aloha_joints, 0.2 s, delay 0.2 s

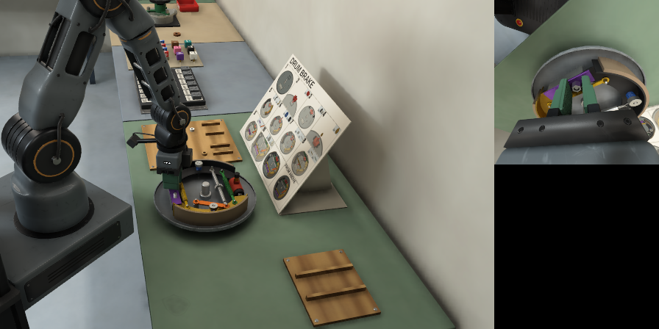R joints 13 21 139 0 20 -132, 348 -67 71, 0 0 -100, 87 49 0, 20. Torso joints 587. Base. Camera -394 -749 807, 70 44 -56, 57 -82 7
[0.230, 0.364, 2.426, -0.003, 0.349, -2.307, 0.21, 0.587, 0.000, 0.000, 0.000]

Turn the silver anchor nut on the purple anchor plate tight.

[0.230, 0.364, 2.426, -0.003, 0.349, -2.332, 0.00, 0.587, 0.000, 0.000, 0.000]
